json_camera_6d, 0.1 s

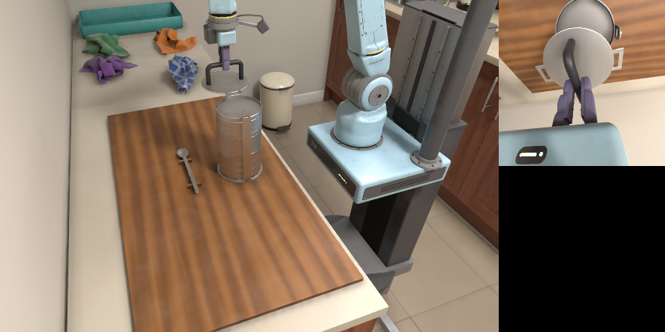R -59 -247 902, 0 78 62, 37 58 -73, 11. Base. Camera 1544, 0 -78 -62
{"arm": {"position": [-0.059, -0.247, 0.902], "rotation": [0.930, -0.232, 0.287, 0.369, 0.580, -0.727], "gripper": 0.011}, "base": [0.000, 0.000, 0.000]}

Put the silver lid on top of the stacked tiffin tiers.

{"arm": {"position": [-0.032, -0.236, 0.902], "rotation": [0.939, -0.216, 0.268, 0.344, 0.585, -0.734], "gripper": 0.000}, "base": [0.000, 0.000, 0.000]}
